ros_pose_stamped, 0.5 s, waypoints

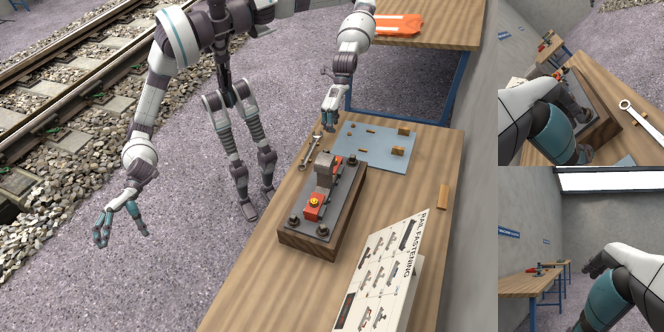R 613 -670 274, 77 -22 -60, 21 -79 57, 119, tips 21 -14 152, 30 130 154, 6 130 155. L 506 245 209, 14 0 -99, -50 86 -7, 40, tips 22 -27 153, 30 -88 155, 6 -88 154. Base. Camera 1362 -418 1112, -67 20 -71, 44 88 -17
right_pose: {position: {x: 0.6126, y: -0.6695, z: 0.2745}, orientation: {x: 0.864, y: 0.227, z: 0.386, w: 0.229}}
right_gripper: {position: 0.1190}
right_thumb: {thumb_x: 0.0214, thumb_y: -0.0136, thumb_z: 0.1519}
right_index: {index_x: 0.0299, index_y: 0.1296, index_z: 0.1536}
right_middle: {middle_x: 0.0058, middle_y: 0.1303, middle_z: 0.1545}
left_pose: {position: {x: 0.5061, y: 0.2446, z: 0.2091}, orientation: {x: -0.262, y: 0.962, z: -0.017, w: 0.070}}
left_gripper: {position: 0.0401}
left_thumb: {thumb_x: 0.0216, thumb_y: -0.0271, thumb_z: 0.1533}
left_index: {index_x: 0.0298, index_y: -0.0875, index_z: 0.1548}
left_middle: {middle_x: 0.0058, middle_y: -0.0876, middle_z: 0.1545}
base: {forward: 0.0000, left: 0.0000, turn_left: 0.000}

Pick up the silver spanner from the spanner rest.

right_pose: {position: {x: 0.6127, y: -0.6696, z: 0.2741}, orientation: {x: 0.865, y: 0.226, z: 0.385, w: 0.230}}
right_thumb: {thumb_x: 0.0212, thumb_y: -0.0135, thumb_z: 0.1519}
right_index: {index_x: 0.0300, index_y: 0.1295, index_z: 0.1536}
right_middle: {middle_x: 0.0057, middle_y: 0.1302, middle_z: 0.1545}
left_pose: {position: {x: 0.4690, y: 0.2347, z: 0.1563}, orientation: {x: -0.543, y: 0.838, z: -0.026, w: 0.046}}
left_gripper: {position: 0.0383}
left_thumb: {thumb_x: 0.0216, thumb_y: -0.0287, thumb_z: 0.1533}
left_index: {index_x: 0.0298, index_y: -0.0865, index_z: 0.1548}
left_middle: {middle_x: 0.0058, middle_y: -0.0870, middle_z: 0.1545}
base: {forward: 0.0000, left: 0.0001, turn_left: 0.000}
